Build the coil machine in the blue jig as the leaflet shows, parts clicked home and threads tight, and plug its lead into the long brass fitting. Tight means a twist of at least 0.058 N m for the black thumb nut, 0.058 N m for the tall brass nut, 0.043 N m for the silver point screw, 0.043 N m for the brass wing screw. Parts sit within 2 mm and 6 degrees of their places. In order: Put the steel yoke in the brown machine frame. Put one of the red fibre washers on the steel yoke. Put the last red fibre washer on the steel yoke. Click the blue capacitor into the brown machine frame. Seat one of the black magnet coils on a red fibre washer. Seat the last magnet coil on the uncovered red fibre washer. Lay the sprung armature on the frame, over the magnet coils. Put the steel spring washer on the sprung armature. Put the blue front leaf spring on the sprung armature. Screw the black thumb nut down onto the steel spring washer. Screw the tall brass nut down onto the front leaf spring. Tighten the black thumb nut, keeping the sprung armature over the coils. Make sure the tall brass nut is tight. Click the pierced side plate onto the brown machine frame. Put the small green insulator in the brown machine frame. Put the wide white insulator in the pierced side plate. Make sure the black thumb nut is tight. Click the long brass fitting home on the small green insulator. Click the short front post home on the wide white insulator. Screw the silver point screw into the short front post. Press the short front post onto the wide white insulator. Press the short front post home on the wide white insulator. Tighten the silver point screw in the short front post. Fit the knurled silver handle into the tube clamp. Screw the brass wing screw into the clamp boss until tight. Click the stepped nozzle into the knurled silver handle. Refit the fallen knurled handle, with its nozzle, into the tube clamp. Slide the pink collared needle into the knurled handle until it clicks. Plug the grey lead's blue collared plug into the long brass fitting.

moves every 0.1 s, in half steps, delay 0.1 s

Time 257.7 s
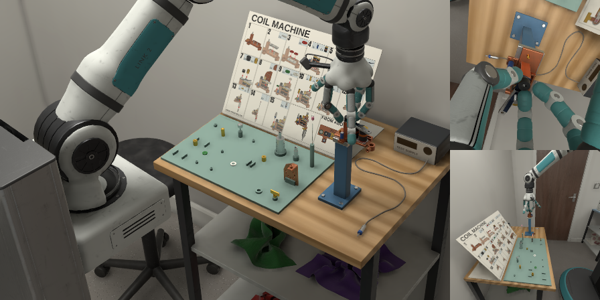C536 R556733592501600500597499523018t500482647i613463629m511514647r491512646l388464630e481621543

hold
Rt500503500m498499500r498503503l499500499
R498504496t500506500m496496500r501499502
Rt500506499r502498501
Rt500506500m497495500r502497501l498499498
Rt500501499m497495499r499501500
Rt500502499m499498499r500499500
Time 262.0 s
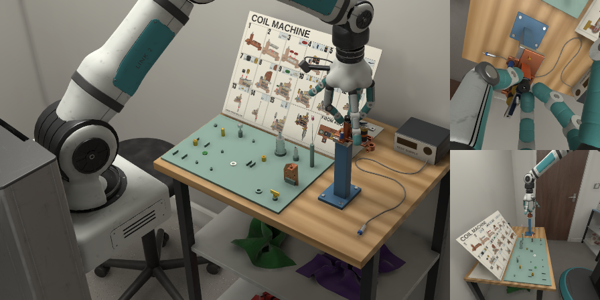C536 R556733592500600500596500528019t500483647i609464633m510514646r492517647l388464630e481621543

hold
Rr496496500
R498500496500498500500
R498498494500484500500r495495499
R498498494500466500500
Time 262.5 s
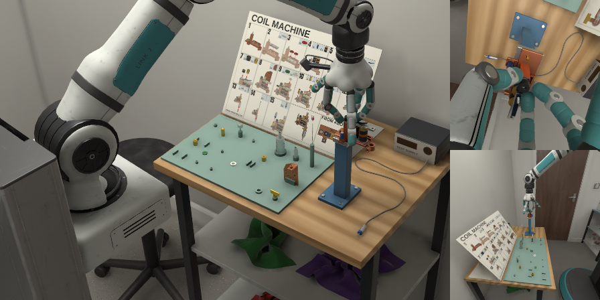C536 R556733592501600500596499528019t500483647i612464629m510514646r492517647l388464630e481621543

R498498494500438500500r494494499
R498498496500414500500
R500498496500404500500r496495499
R500498496500404500500
R500498498498404500500r500499500
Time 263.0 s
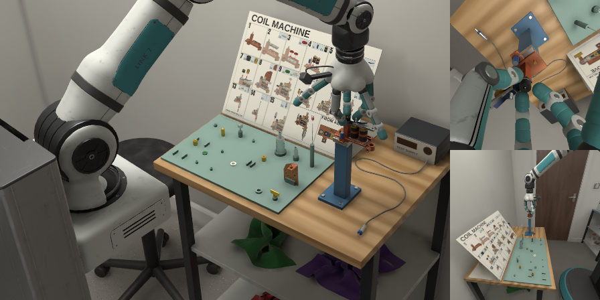C536 R556733592500600500560499580019t500483647i612464629m510514646r486511646l388464630e481621543

R498498498498404500500r503502501
R498498498500404500500r504503501
R498498498500410500500l499500499
R500498498500442500500
Rr500501500
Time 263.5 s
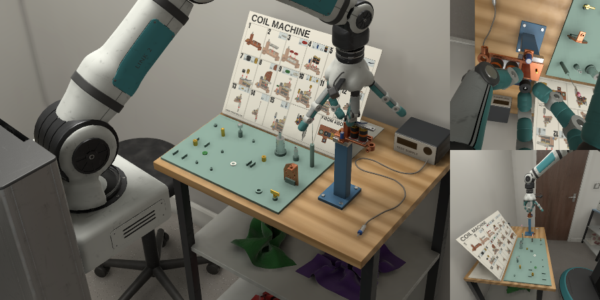C536 R556733592500600500477500597019t500483647i612464629m510514646r490514647l388464630e481621543

hold
Rl498499498
hold
R498498500
Rl500500499
hold
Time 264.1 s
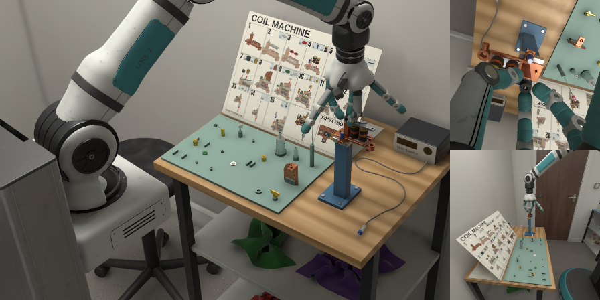C536 R556733592500600500476500597019t500483647i612464629m510514646r489514647l387463629e481621543

hold
Rt500504500m498498500r503497500
Rt500505500m497496500r503496500
Rt500506500r503495500
Rt500506499m497496500r504495499
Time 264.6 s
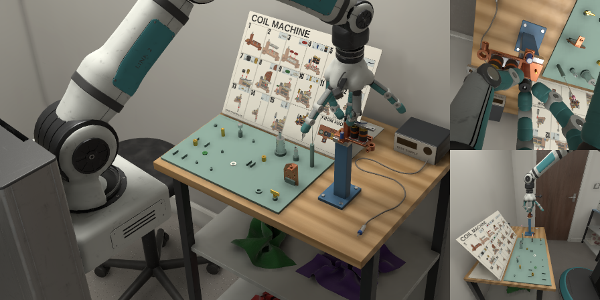C536 R556733592500600500476500597013t500486647i612464629m509512647r491512647l388464629e481621543

Rt500501499m497496500r501499499
Rt500507496m497496497r504494496l500500501
Rt500519488i496501504m491488490r510486489l502500502
Rt500529480i494502505m486481483r515479483l504501504
R500498498502514500500t500531477i494502505m485480482r516477481l506502505
